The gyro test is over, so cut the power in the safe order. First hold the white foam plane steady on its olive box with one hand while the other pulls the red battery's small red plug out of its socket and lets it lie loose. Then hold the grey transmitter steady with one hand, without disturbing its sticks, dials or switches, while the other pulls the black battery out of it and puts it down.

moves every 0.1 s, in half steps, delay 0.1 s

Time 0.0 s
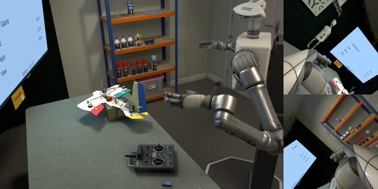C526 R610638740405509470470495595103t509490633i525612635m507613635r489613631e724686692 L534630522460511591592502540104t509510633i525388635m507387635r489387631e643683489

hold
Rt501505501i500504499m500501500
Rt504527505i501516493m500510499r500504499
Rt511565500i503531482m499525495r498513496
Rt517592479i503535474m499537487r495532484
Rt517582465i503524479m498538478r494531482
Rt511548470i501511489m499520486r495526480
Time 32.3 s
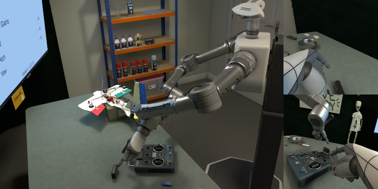C526 R518703560496581441414467460000t527586602i531618631m505543569r489541563e574648678 L463699496436577505507500600056t511499634i516399635m507453580r489457571e557615478

done
